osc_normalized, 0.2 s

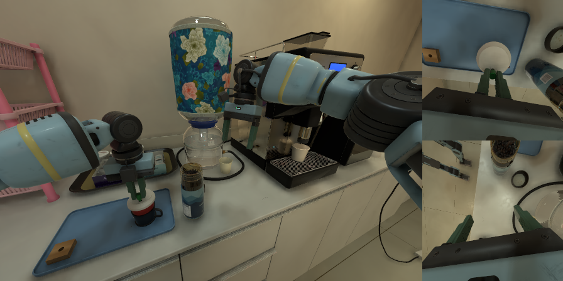R 602 -239 252, -10 17 -98, 88 47 0, 90. L 586 82 127, 0 0 -100, -2 -100 0, 14. Base. Head -17 22. Camera 209 -27 432, 89 -27 -38, -30 -96 0

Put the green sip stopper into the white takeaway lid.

[0.000, 0.000, 0.000, 0.000, 0.000, 0.000, -0.64, 0.001, -0.001, -0.035, 0.000, 0.000, 0.000, 0.99, 0.000, 0.000, 0.000, 0.000, 0.000]
